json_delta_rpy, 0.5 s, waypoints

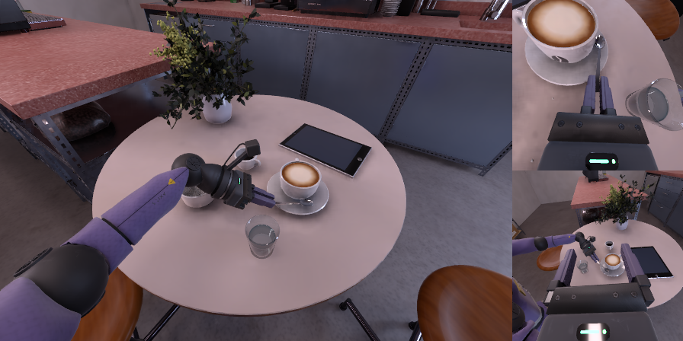R 263 -277 357, 77 63 -7, 63 -77 5, 68. L 432 -103 48, -16 -84 -51, -99 16 4, 6. Camera 153 -19 406, 72 -14 -68, -20 -98 0

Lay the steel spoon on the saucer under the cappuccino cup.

{"right": {"position": {"x": 0.0, "y": 0.1, "z": 0.0}}, "left": {"position": {"x": 7.6, "y": -1.6, "z": -15.7}, "rotation": {"roll": -2.5, "pitch": 1.0, "yaw": 0.3}, "grip": 0.26}}
